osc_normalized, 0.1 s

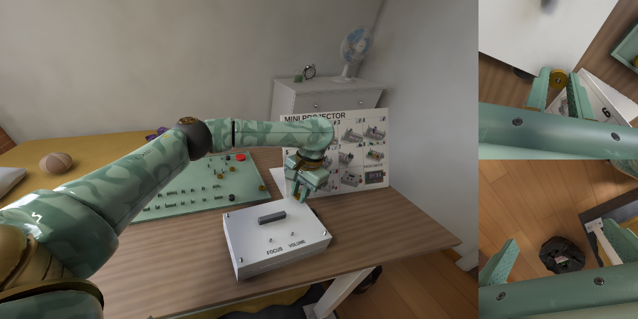R 402 -442 981, 0 0 -100, -56 83 0, 110. L 593 119 883, 0 0 -100, 39 92 0, 23. Base. Head 36 35. Camera 184 51 1284, 66 47 -58, 58 -81 0

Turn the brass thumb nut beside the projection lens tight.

[0.000, 0.000, 0.000, 0.000, 0.000, 0.000, -1.00, 0.000, 0.000, 0.000, 0.000, 0.001, -0.358, 1.00, 0.000, 0.000, 0.000, 0.000, 0.000]
